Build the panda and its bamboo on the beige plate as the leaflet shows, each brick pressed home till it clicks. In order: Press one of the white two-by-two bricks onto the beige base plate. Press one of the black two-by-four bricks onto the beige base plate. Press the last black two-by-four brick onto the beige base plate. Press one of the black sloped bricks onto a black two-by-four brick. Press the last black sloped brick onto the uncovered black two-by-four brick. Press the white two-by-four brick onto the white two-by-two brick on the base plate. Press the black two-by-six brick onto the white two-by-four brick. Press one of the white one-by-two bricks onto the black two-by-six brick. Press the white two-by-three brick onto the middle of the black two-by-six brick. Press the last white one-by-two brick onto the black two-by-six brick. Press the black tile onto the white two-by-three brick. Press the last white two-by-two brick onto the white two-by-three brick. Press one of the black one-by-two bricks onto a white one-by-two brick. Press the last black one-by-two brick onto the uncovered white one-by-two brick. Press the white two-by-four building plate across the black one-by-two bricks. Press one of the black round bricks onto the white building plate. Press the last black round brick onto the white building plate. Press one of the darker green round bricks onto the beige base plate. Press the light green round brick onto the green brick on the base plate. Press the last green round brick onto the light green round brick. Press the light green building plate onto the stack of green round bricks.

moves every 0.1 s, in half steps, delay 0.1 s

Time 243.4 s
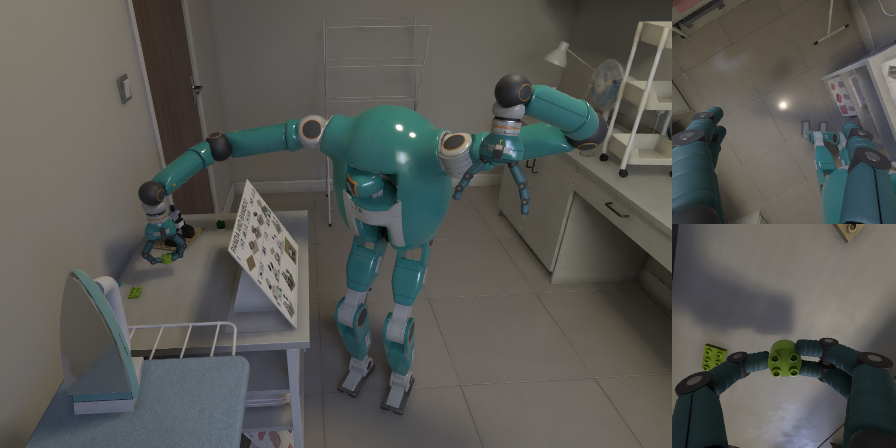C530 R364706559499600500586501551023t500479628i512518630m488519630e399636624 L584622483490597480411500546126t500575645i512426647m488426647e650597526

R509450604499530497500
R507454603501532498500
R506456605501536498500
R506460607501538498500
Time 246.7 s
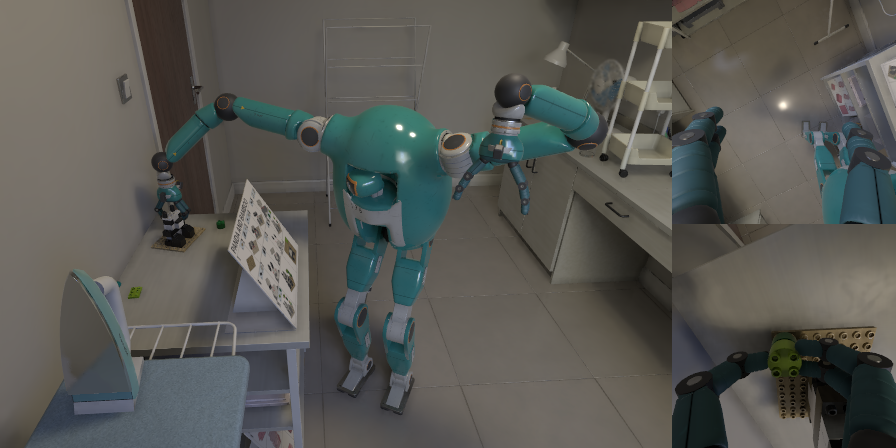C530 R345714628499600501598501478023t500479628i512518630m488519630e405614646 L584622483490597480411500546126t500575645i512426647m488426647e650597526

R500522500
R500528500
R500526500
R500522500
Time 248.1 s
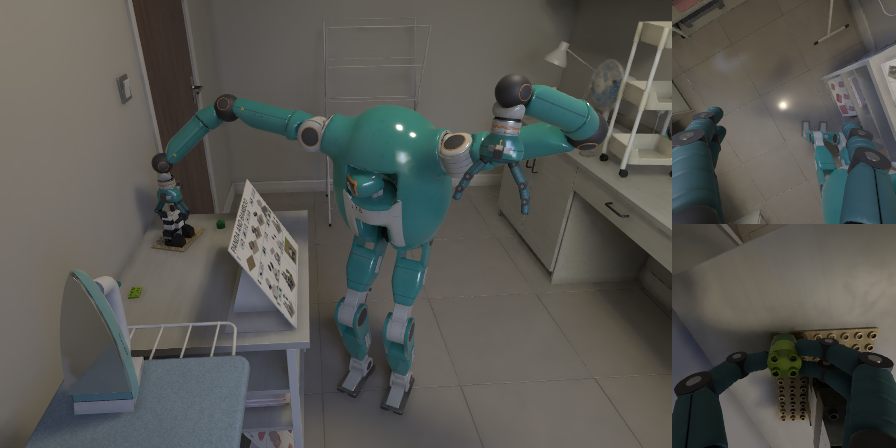C530 R345715628499600501598501478023t500478629i512518630m488518630e404614646 L584622483490597480411500546126t500575645i512426647m488426647e650597526

Rt500497500i500503500m500503500
Rt500497500i500503500m500503500
R500498500t500498500i500502500m500502500
R500496500i500502500m500502500
Rt500500501i500502501m500502501
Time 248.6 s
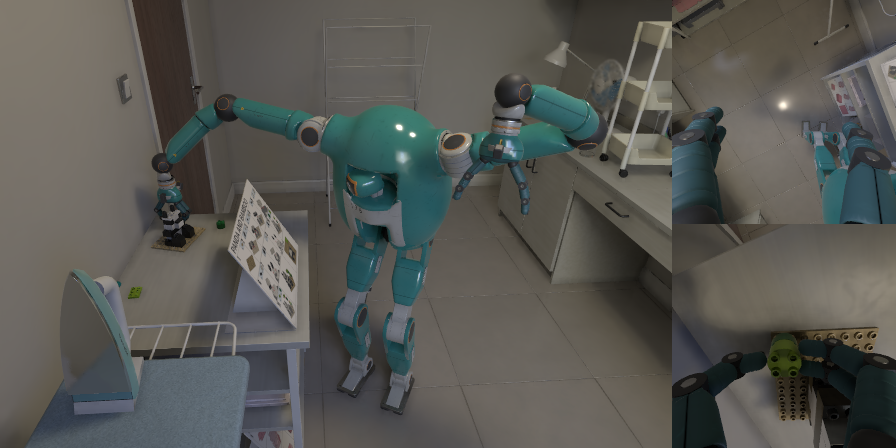C530 R345715628499600501598501478031t500474628i512522630m488522630e405614646 L584622483490597480411500546126t500575645i512426647m488426647e650597526

hold
hold
Rt500510500i500492500m500492500
Rt500503500i500499500m500499500
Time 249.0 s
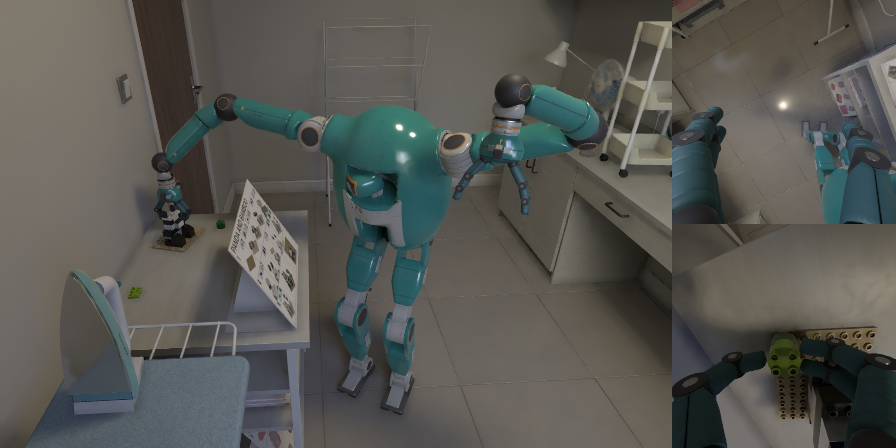C530 R345714628499600501598501478032t500474629i512524631m488524630e405614646 L584622483490597480411500546126t500575645i512426647m488426647e650597526

Rt500505498i500496498m500497498
Rt500508496i500494497m500494497
Rt500512494i500491496m500491496
hold
Rt500511494i500490496m500490496
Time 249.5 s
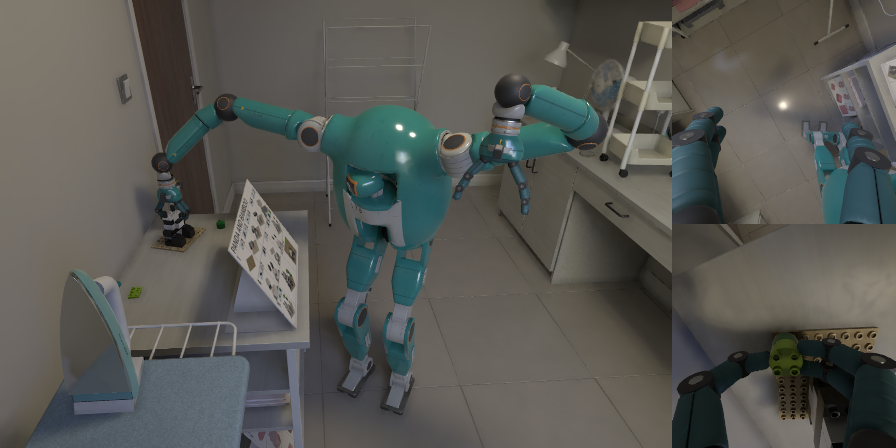C530 R345714628499600501598501478023t500480629i512520630m488521630e405614646 L584622483490597480411500546126t500575645i512426647m488426647e650597526

Rt500511495m500489496
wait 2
R500502500
R500508500
R500514500
R500518500
R500522500
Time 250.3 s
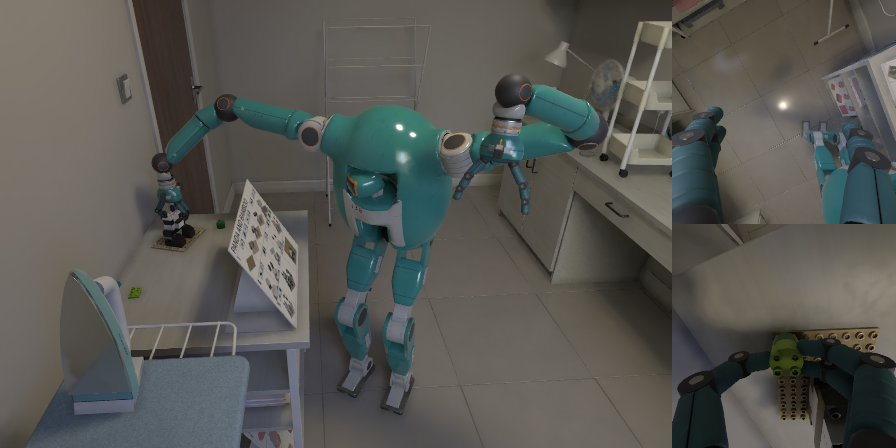C530 R345715628499600501598502478023t500480628i512520630m488520629e404615646 L584622483490597480411500546126t500575645i512426647m488426647e650597526

R500528500
R502530501
R502532501
R502532501
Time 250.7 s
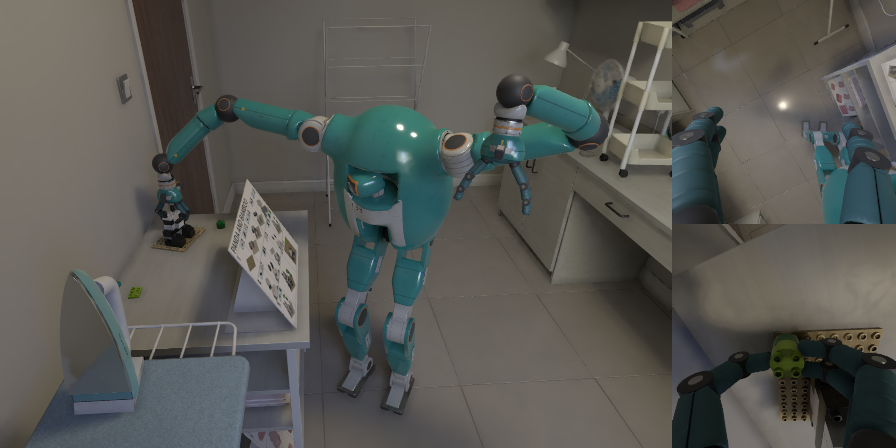C530 R345715628498600501598502478023t500480627i512521628m488520628e404615646 L584622483489597480411500546126t500575645i512426647m488426647e650597526

R502534501
hold
R502534501
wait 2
R498518499501500498500t500505499i500495500m500495500
R500528500t500500501i500499500m500499500
R502532501t500498500i500501500m500501500
Rt500497501i500502500m500502501
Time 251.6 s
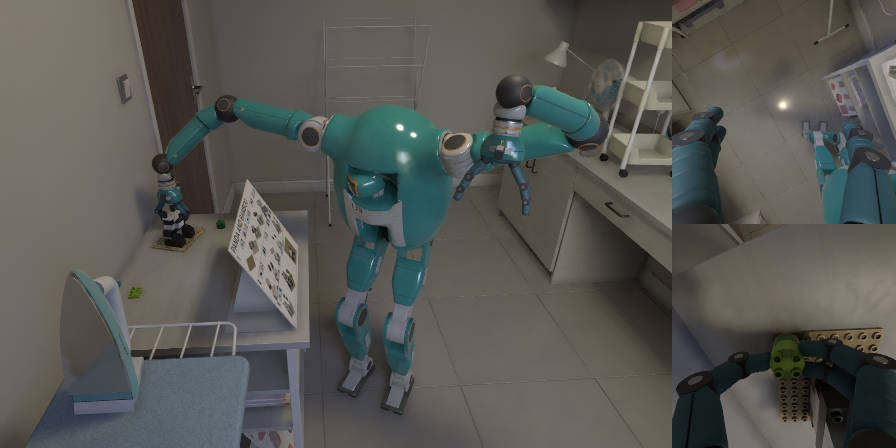C530 R345716628498600501598502478024t500480626i512522628m488520625e404616646 L584622483490597480411500546126t500575645i512426647m488426647e650597526

R502520501t500497500i500504501m500504504
R502512501t500497500m500505504
R508490501t500497500i500505502m500506505
R518462502i500502501m500504504
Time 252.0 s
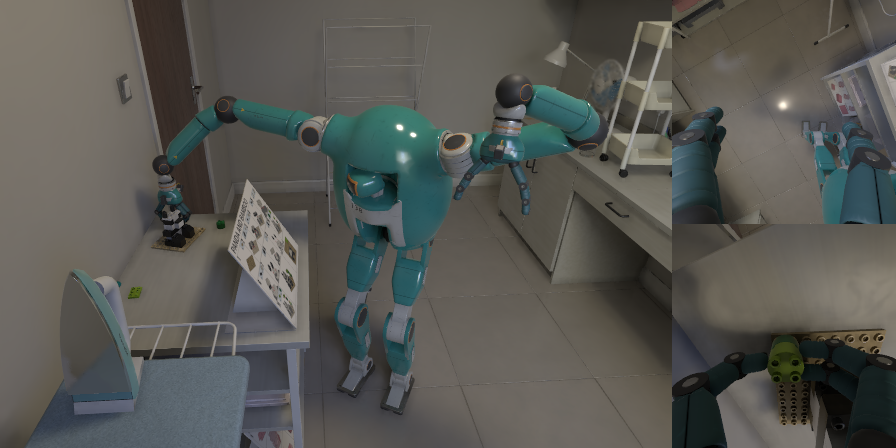C530 R346718628499600501598501478031t500476627i512524628m488523627e404615646 L584622483490597480411500546126t500575645i512426647m488426647e650597526

R553446504500498500500m500501501
R591458504
R609482506499498497500t500500501
R614506505499496496500t500499502i500501501m500501501
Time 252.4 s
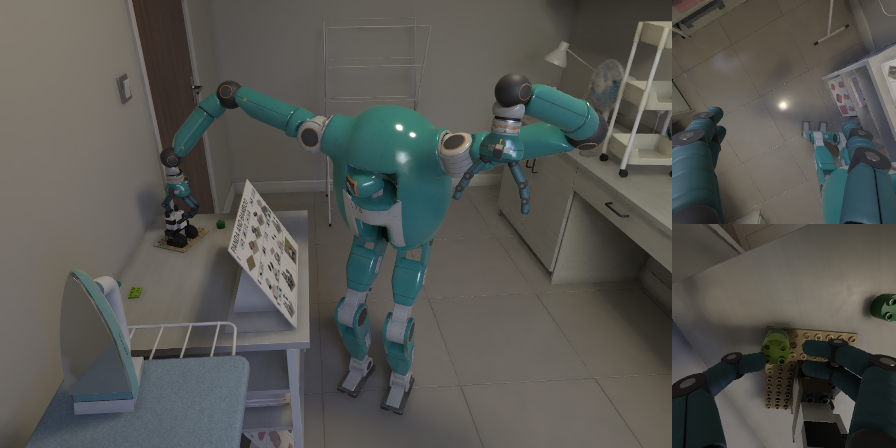C530 R359708629498600501598502479034t500474627i512525629m488525628e411596646 L584622483490597480411500546126t500575645i512426647m488426647e650597526

R609526506499496496500t500498502m500502502
R599534504i500502501
R577532503499498497500t500498501
R552524502i500501501
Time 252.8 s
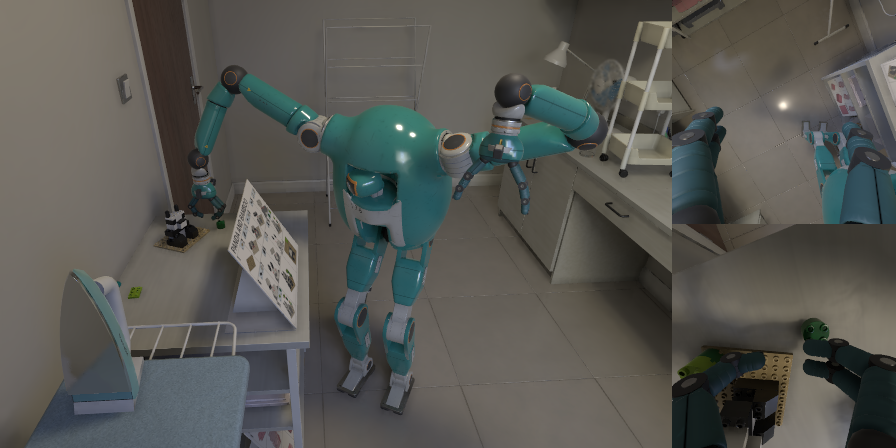C530 R382714630500600500598500481037t500473629i512527630m488527630e414590645 L584622483490597480411500546126t500575645i512426647m488426647e650597526

R527514500m500501500
R513506500
hold
hold
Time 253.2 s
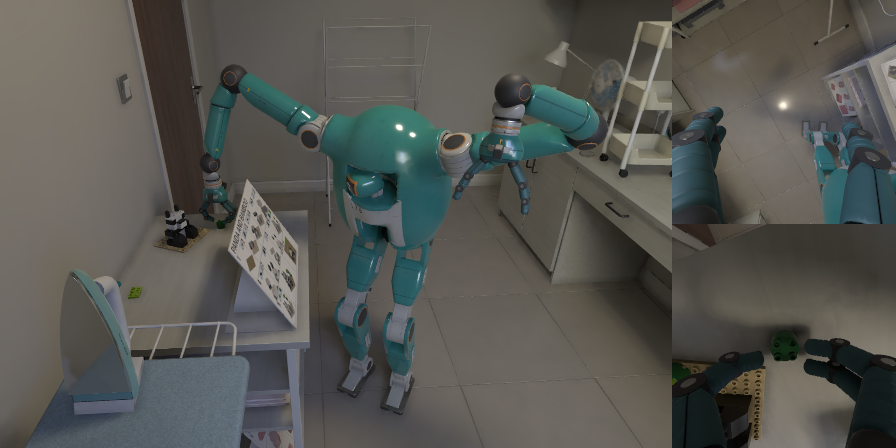C530 R387716630501600500598499482039t500471629i512528630m488528630e413590644 L584622483490597480411500546126t500575645i512426647m488426647e650597526

hold
R501520503
R503536505502498501500
R503528505
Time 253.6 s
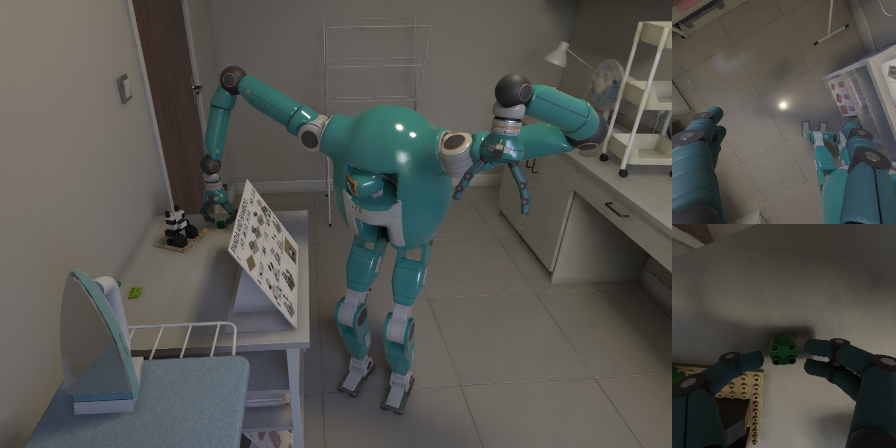C530 R387720630501600500598499482039t500471629i512527631m488528630e412593644 L584622483490597480411500546126t500575645i512426647m488426647e650597526

hold
hold
hold
Rt500505500i500496500m500496500
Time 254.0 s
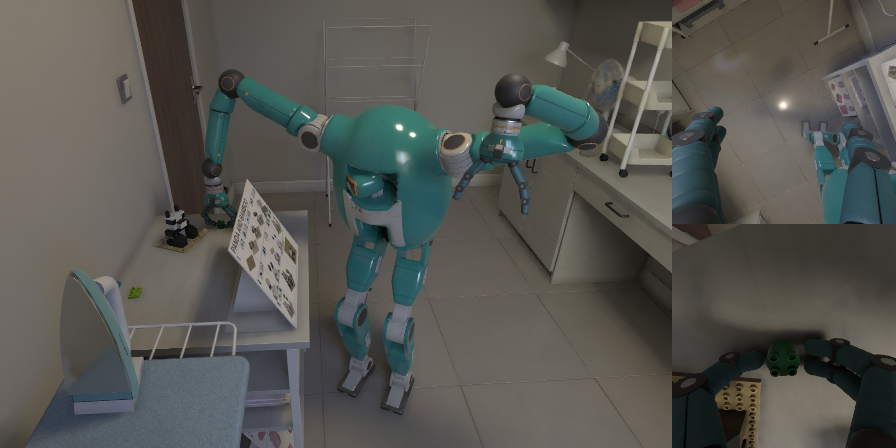C530 R387721630501600500598500483039t500471629i512527631m488528630e411594644 L584622483490597480411500546126t500575645i512426647m488426647e650597526

Rt500513500i500488500m500488500
Ri500488500
Rt500509500i500489500m500488500
Rt500497498i500499498m500499498
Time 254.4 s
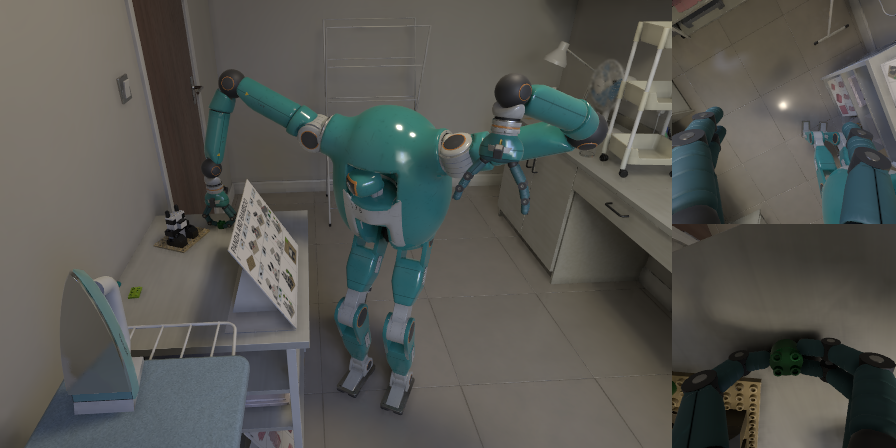C530 R387721630501600501598500483024t500479631i512520632m488520632e411594644 L584622483490597480411500546126t500575645i512426647m488426647e650597526

Rt500503495i500496496m500496496
R497502501t500509492i500493494m500493494
Ri500493496
R498496499t500512496i500490497m500490497
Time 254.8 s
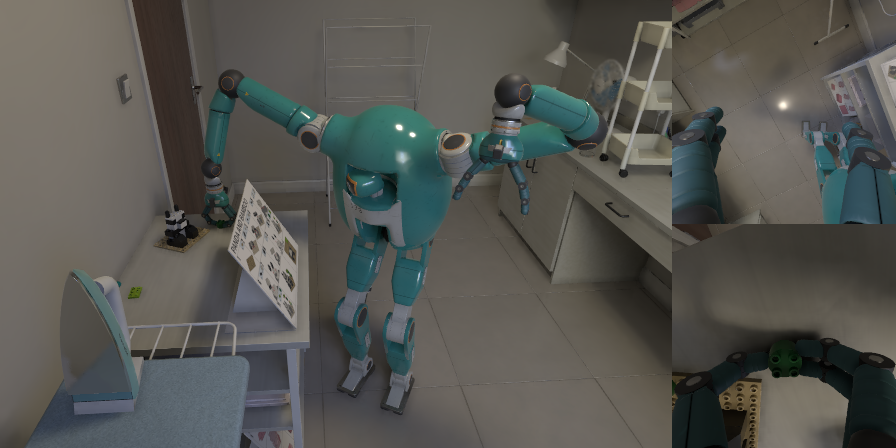C530 R387721631501600501598500483023t500479628i512519629m488519629e411594644 L584622483490597480411500546126t500575645i512426647m488426647e650597526

R490476499t500511496
R473454498
R444440497500502500500m500490496
R418438495500504500500
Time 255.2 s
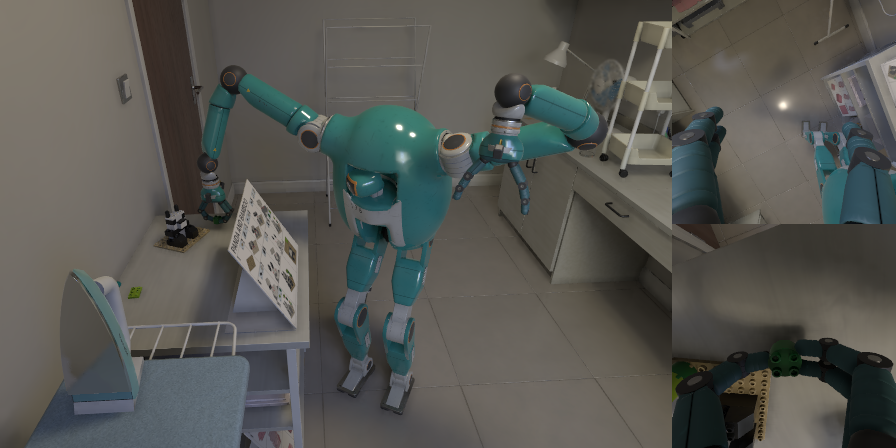C530 R381713630500600501598500482023t500479629i512518630m488519630e414590645 L584622483490597480411500546126t500575645i512426647m488426647e650597526

R399446493500504500500
R391460494500504500500
R391480494498504499500
R397496494500504500500
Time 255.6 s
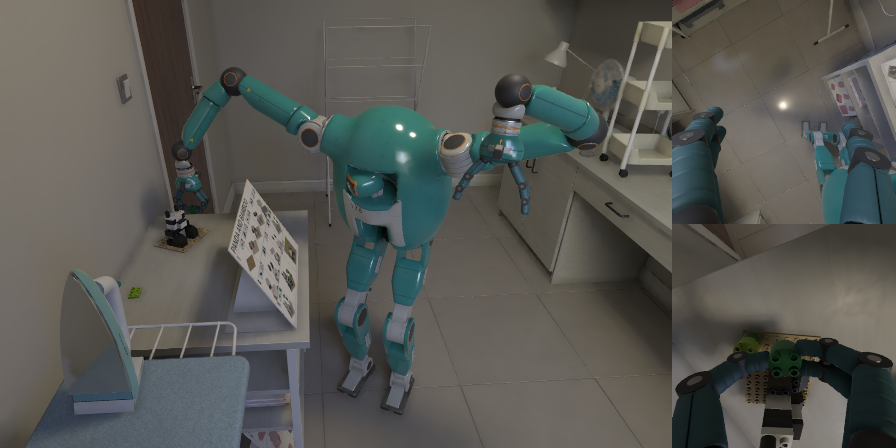C530 R358704629501600500598499479023t500479629i512518630m488519630e411596646 L584622483490597480411500546126t500575645i512426647m488426647e650597526

R420510495
R448514498
R473510500
R488504498
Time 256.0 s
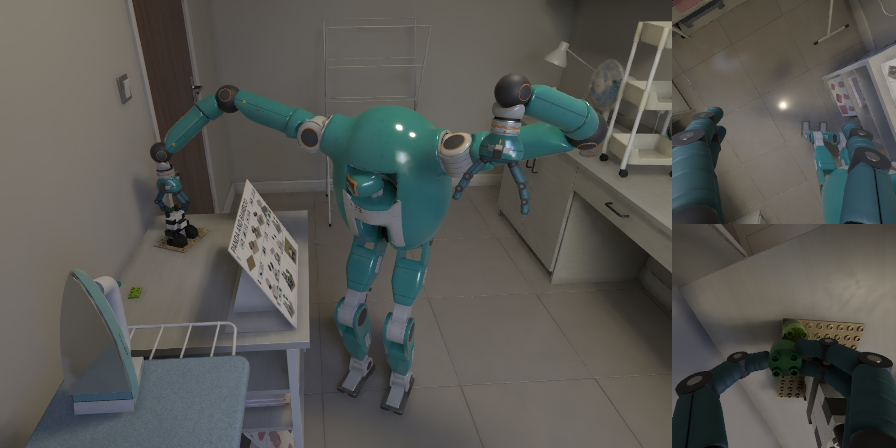C530 R346706628501600500598499478023t500479629i512518630m488519630e407607646 L584622483490597480411500546126t500575645i512426647m488426647e650597526

R496502499
R500502500499500502500
hold
hold
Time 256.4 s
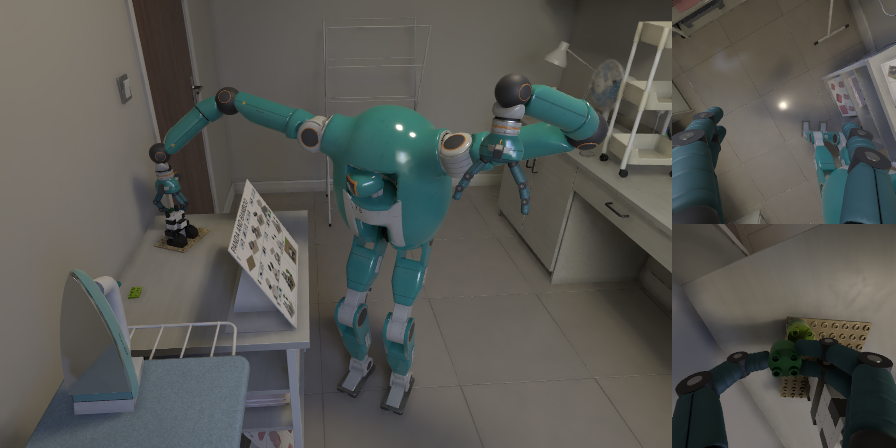C530 R346706628500600500598500478023t500479629i512518630m488519630e406608646 L584622483490597480411500546126t500575645i512426647m488426647e650597526

hold
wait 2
R510488503500508500500
R520480504500514500500
R523492505502514501500
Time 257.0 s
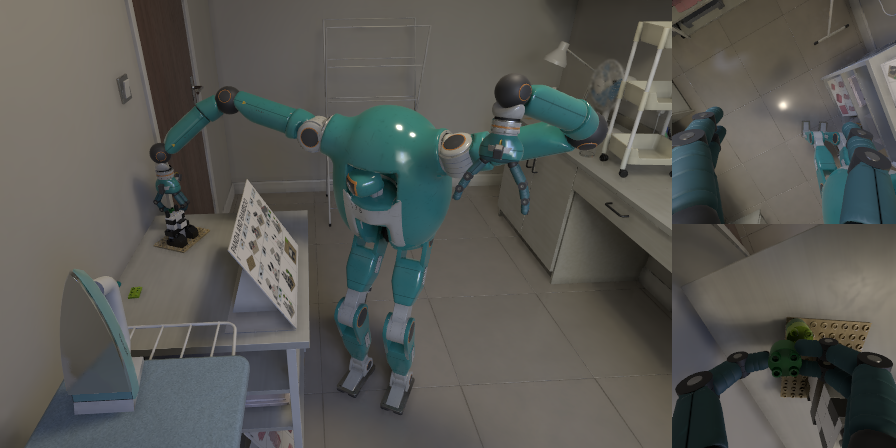C530 R346705629500600500597500476023t500479629i512518630m488519630e407607646 L583622483490597480411500546126t500575645i512426647m488426647e650597526

R522512505503512499500
R514516502501508498500
R506510500500506500500
hold
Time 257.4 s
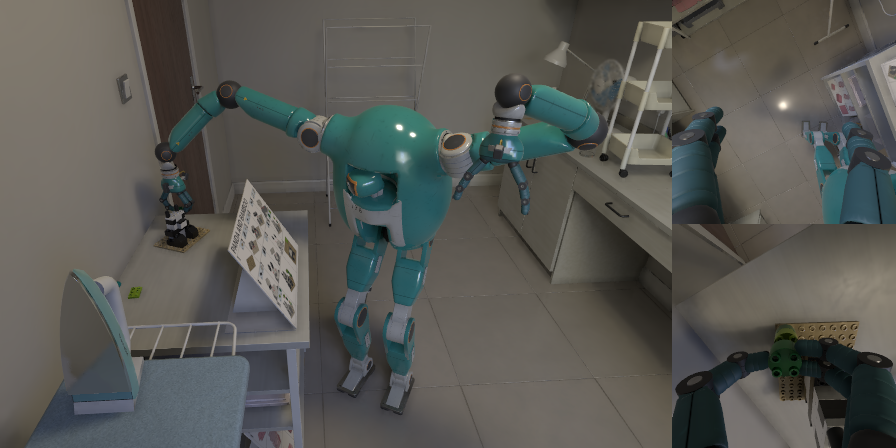C530 R351706629500600501594500467023t500479629i512518630m488519630e408603646 L584622483490597480411500546126t500575645i512426647m488426647e650597526

R502500501500500500500
hold
hold
hold
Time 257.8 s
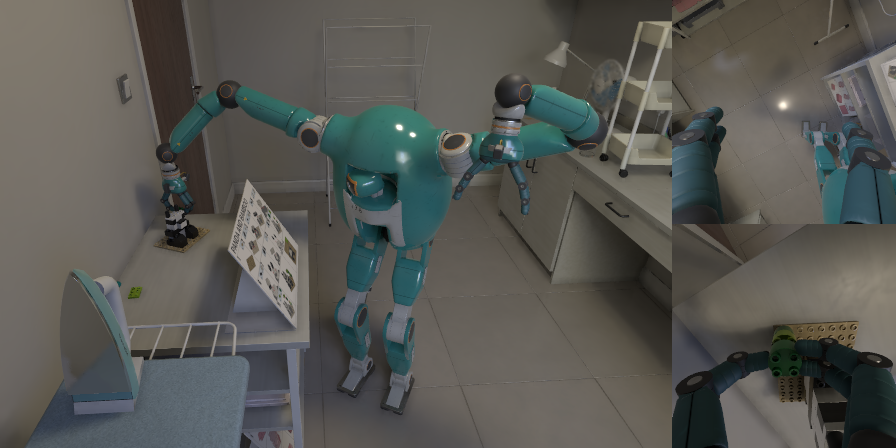C530 R351706630500600501594500466023t500479629i512518630m488519630e408603646 L584622483490597480411500546126t500575645i512426647m488426647e650597526

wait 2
R498506499
R498512499
R500512500
R500508500
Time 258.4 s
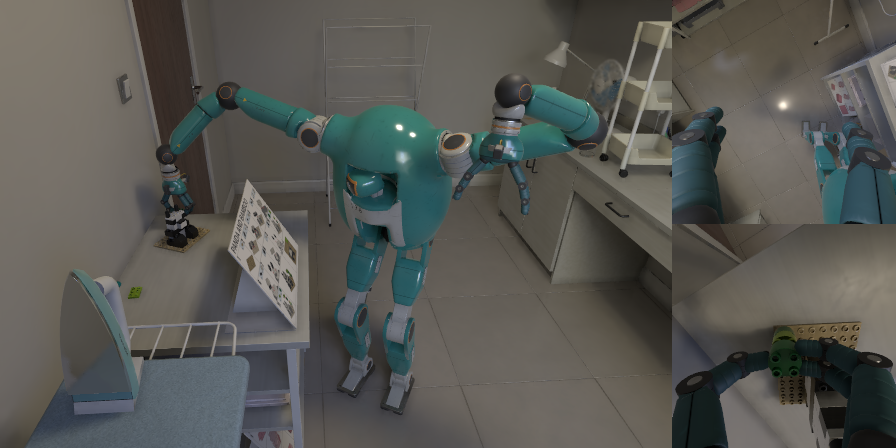C530 R351708629500600501594500466023t500479629i512518630m488519630e407605646 L584622483490597480411500546126t500575645i512426647m488426647e650597526

R500508500
R500510500
R500512500
R500516500
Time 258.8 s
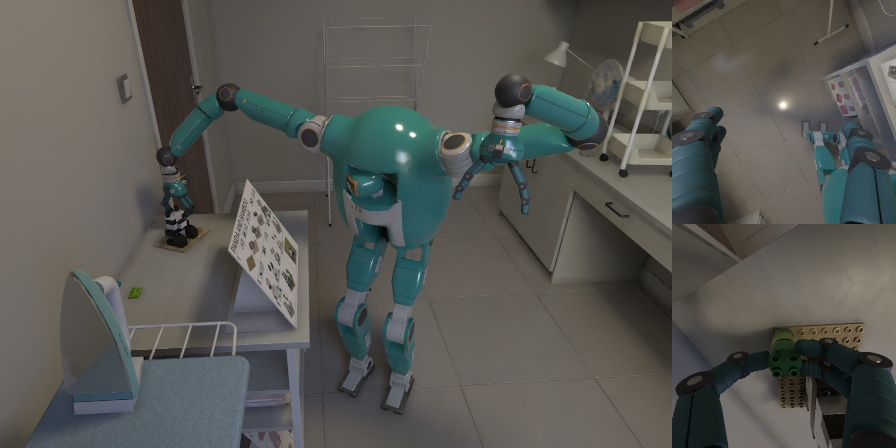C530 R351709629500600501594500466023t500479629i512518630m488519630e407606646 L584622483490597480411500546126t500575645i512426647m488426647e650597526

R503526499
R502532501
R502528501
R500524500
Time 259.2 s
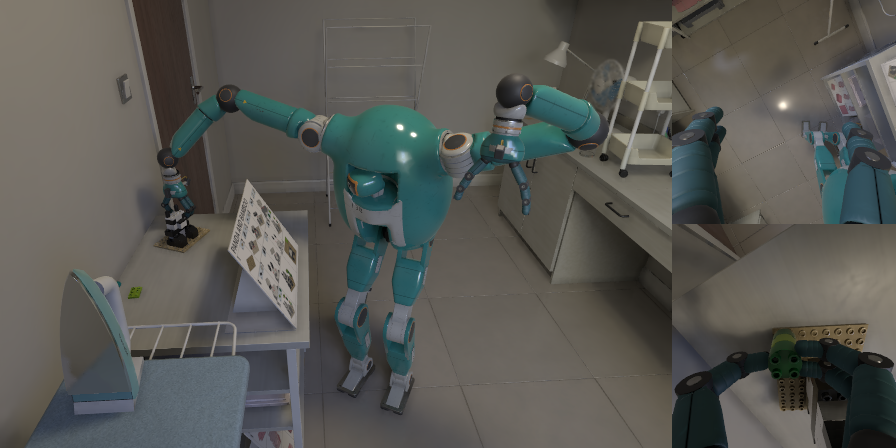C530 R351711629499600501594501466023t500479628i512518628m488519629e407607647 L584622483489597480411500546126t500575645i512426647m488426647e650597526

R500516500499500497500
R500506500
R500506500
R500506500
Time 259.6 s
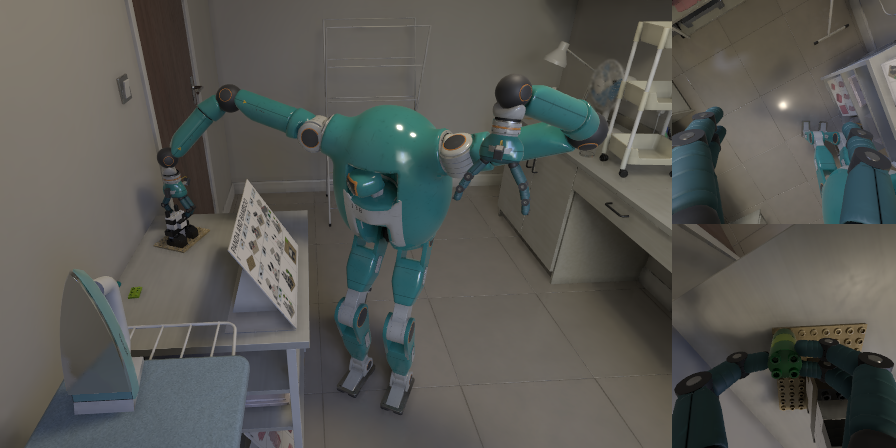C530 R351710629500600500594500466023t500479628i512518629m488519629e407607646 L584622483490597480411500546126t500575645i512426647m488426647e650597526

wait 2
R500504500t500509496i500492497m500492497
R500502500t500503499i500497499m500497499
Rt500499500i500501500m500501500
R500502500t500498500i500502500m500502500
R500498500t500497500i500503500m500503500
R500492500t500496501i500504500m500504500
R500474500t500492501i500509500m500508500
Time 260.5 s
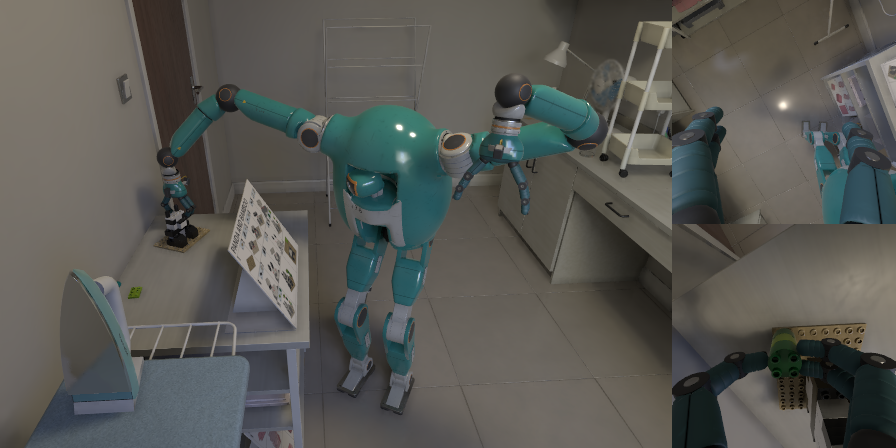C530 R351710629500600500594500466029t500476628i512521630m488522630e407606646 L584622483490597480411500546126t500575645i512426647m488426647e650597526

R501454498t500494501i500508501m500507501
R499432491500498500500i500505501
R493416481500494500500t500499500e518460502
R491410470500488500500
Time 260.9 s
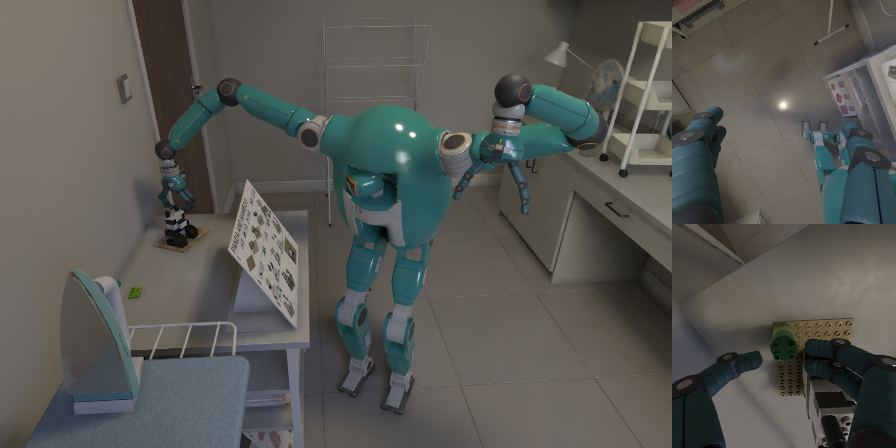C530 R351701629500600500594500467042t500470629i512528630m488528630e409600646 L584622483490597480411500546126t500575645i512426647m488426647e650597526

R487412462500484500500
R486418458500482500500
R486428458500484500500
R490444465500490500500
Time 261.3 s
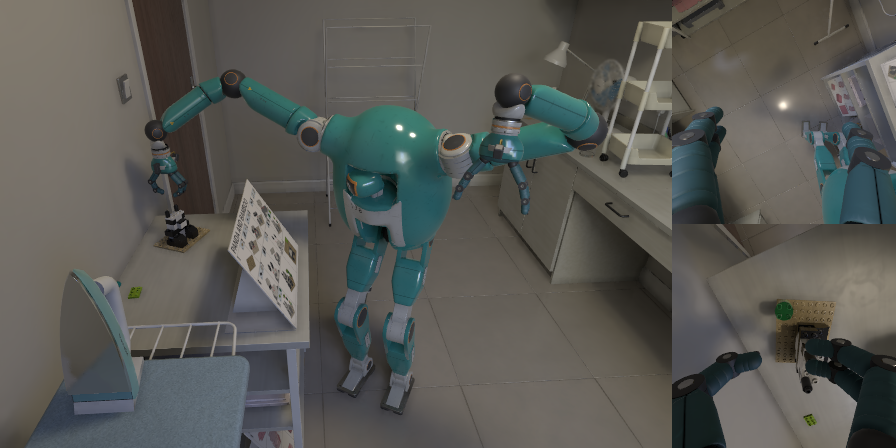C530 R348682621500600500597500477043t500469629i512529631m488529631e412594646 L584622483490597480411500546126t500575645i512426647m488426647e650597526

R493460477500494500500
R495480488
R497494495
hold
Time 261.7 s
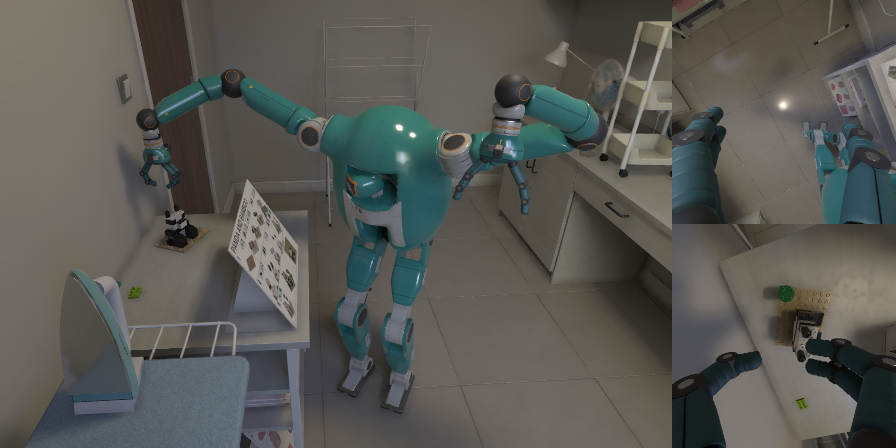C530 R347673615500600501598500483043t500469629i512529631m488529631e412594645 L584622483490597480411500546126t500575645i512426647m488426647e650597526

hold
B501500501
B508503506
B521509515
B535516525
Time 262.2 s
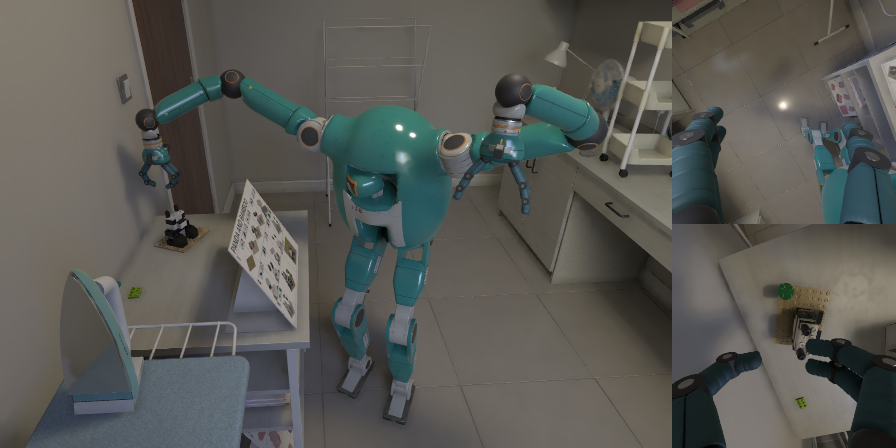C530 R346673614500600500599500483043t500469629i512529631m488529631e411594643 L584621483490597479411500545126t500575645i512426647m488426647e650597525

B545521533
B550523536
B549522535
B543519531
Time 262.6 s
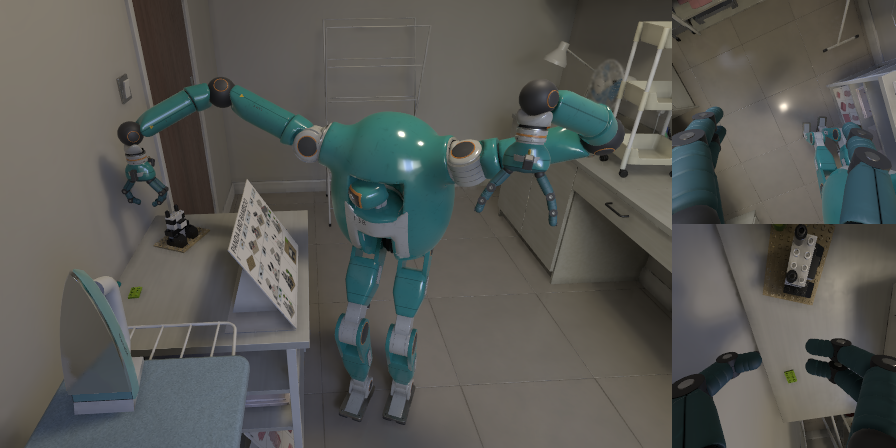C530 R346673570500600501600500493043t500469629i512529631m488529631e407594603 L596622464492597479407500536126t500575645i512426647m488426647e658597514

B532514524
B517508513
hold
hold
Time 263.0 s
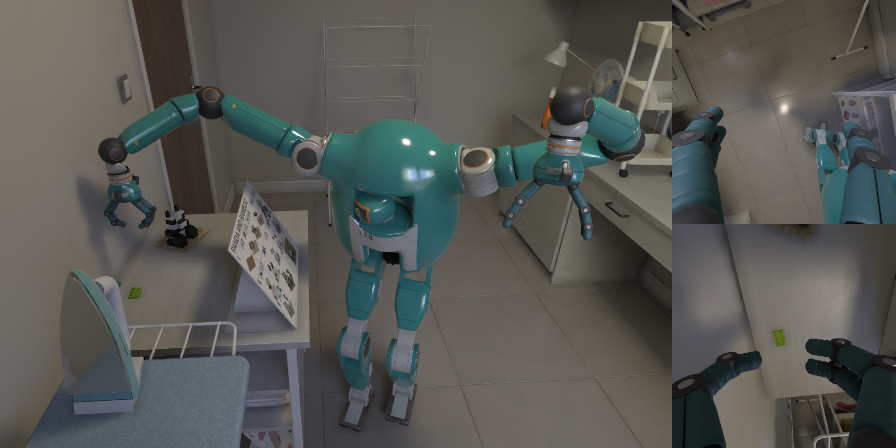C530 R348673545500600501600500499043t500469629i512529631m488529631e407594586 L604622454493597479405500530126t500575645i512426647m488426647e662597509

hold
hold
hold
hold
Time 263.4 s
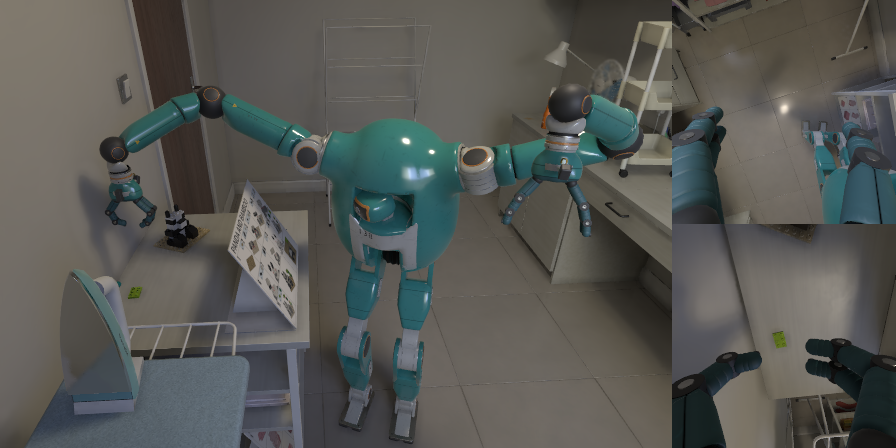C530 R348673547500600500600500499043t500469629i512529631m488529631e407594588 L604622456493597478405500530126t500575645i512426647m488426647e662597510

hold
hold
hold
hold
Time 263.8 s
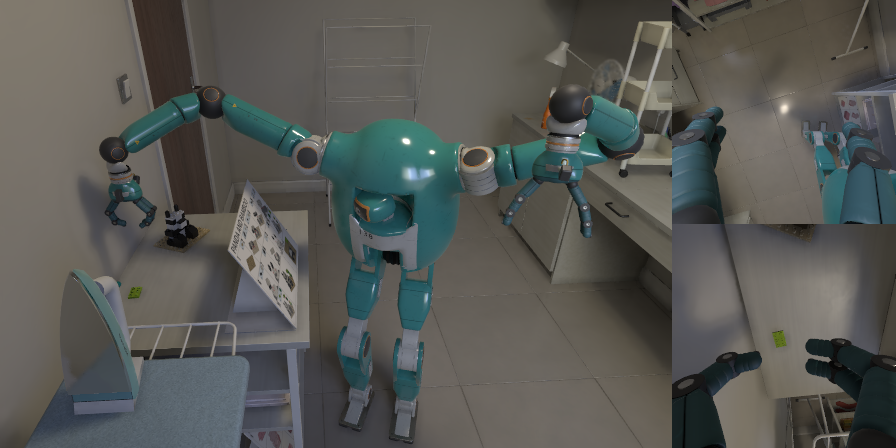C530 R348673547500600500600500499043t500469629i512529631m488529631e407594587 L604622456493597478405500530126t500575645i512426647m488426647e662597509

hold
hold
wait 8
R500522491500498500500
R498546481500496500500
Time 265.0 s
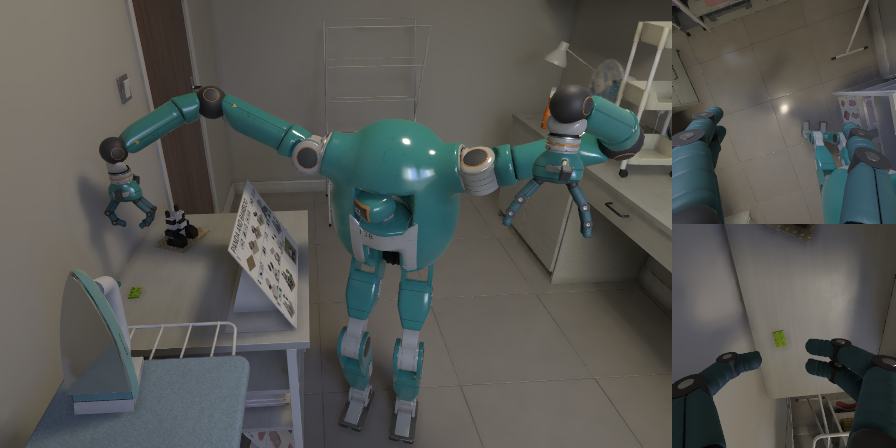C530 R348673547500600500600500499043t500469629i512529631m488529631e407594587 L604622456493597478405500530126t500575645i512426647m488426647e662597509

R499572472500492500500
R498586465500488500500
R498594461500486500500
R499594459498486499500
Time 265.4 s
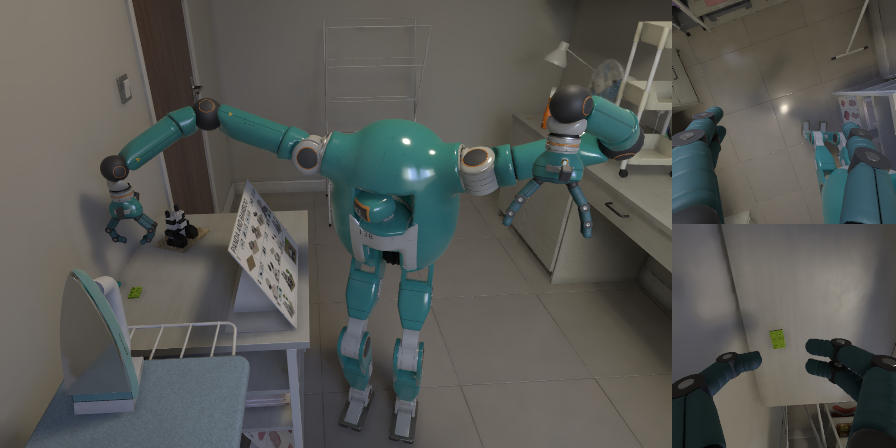C530 R348687541500600501600500505043t500469629i512529631m488529631e403605586 L604622456493597478405500530126t500575645i512426647m488426647e662597509

R498592461497486501500
R498586465499488502500
R499564472500492500500
R500542482500496500500
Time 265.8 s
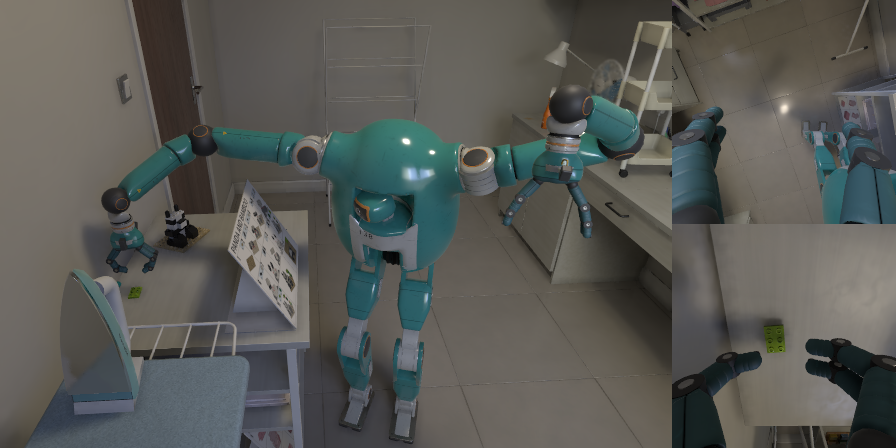C530 R347706533500600500599500515043t500469629i512529631m488529631e398623581 L604622456493597478405500530126t500575645i512426647m488426647e662597509

R498522490499498502500
R500512496
hold
hold
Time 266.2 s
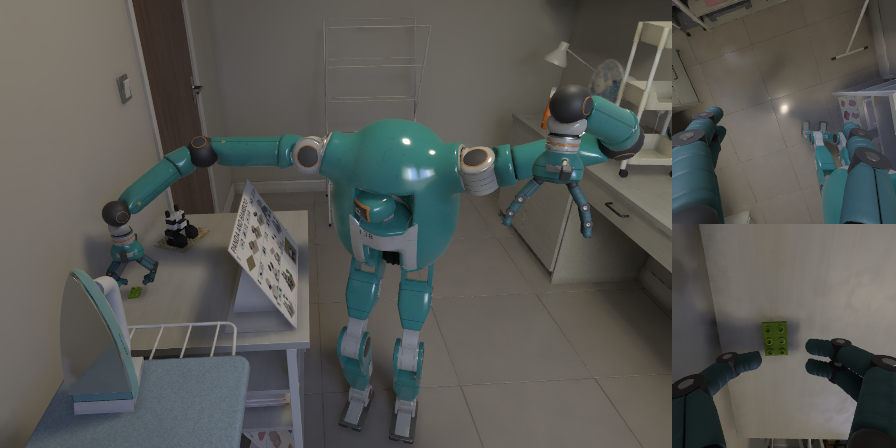C530 R347713531500600500599500517043t500469629i512529631m488529631e398629579 L604622456493597478405500530126t500575645i512426647m488426647e662597509

hold
R491518504
R482538509
R485546508
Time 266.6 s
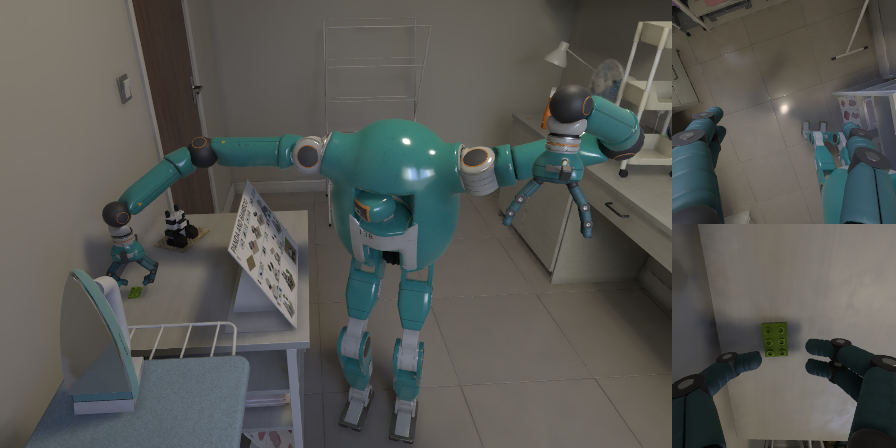C530 R346715531500600500599500517043t500469629i512529631m488529631e398633577 L604622456493597478405500530126t500575645i512426647m488426647e662597509

R491538504
R497526501
R500512500
R500504500
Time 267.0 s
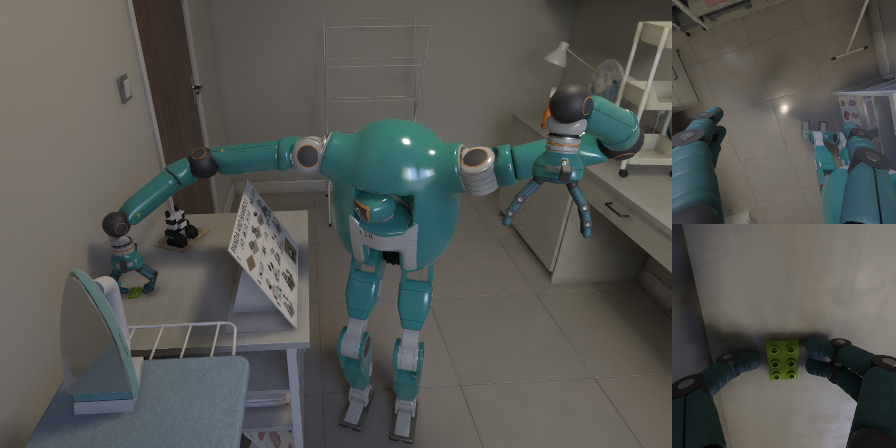C530 R344722532500600500599500517043t500469629i512529631m488529631e398637576 L604622456493597478405500530126t500575645i512426647m488426647e662597509

Ri500501500
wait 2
Rt500510500i500492500m500492500
Rt500513500i500489500m500488500
Ri500489500m500488500
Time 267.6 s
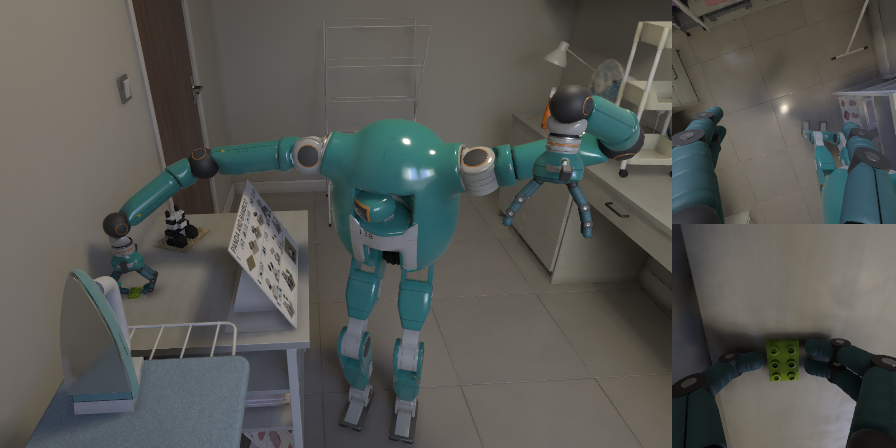C530 R344722532500600500599500517030t500477629i512523630m488523630e398637576 L604622456493597478405500530126t500575645i512426647m488426647e662597509

Rt500504501i500493501
Rt500497499i500499499m500499499
Rt500500497i500498497m500498497
Rt500503496i500496497m500497497
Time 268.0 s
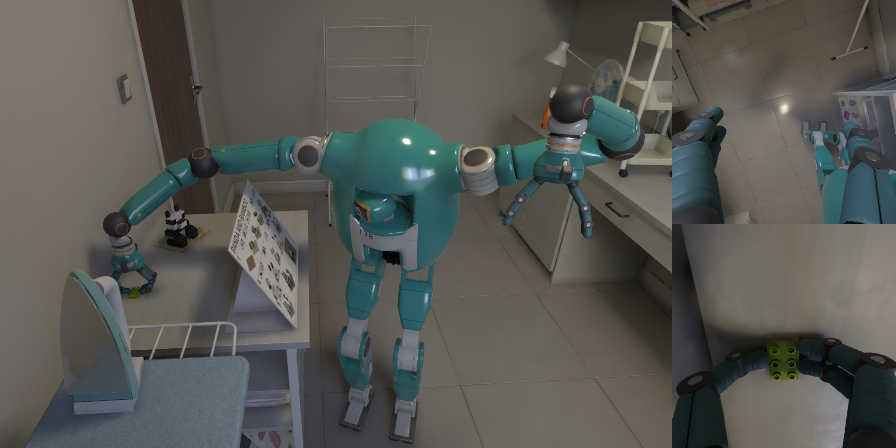C530 R344722532500600500599500517028t500476629i512521630m488521630e398637576 L604622456493597478405500530126t500575645i512426647m488426647e662597509

Rt500504498i500497499
R501486503t500506499i500495499m500494499
R500460509
R500438531500504500500t500506498i500494499
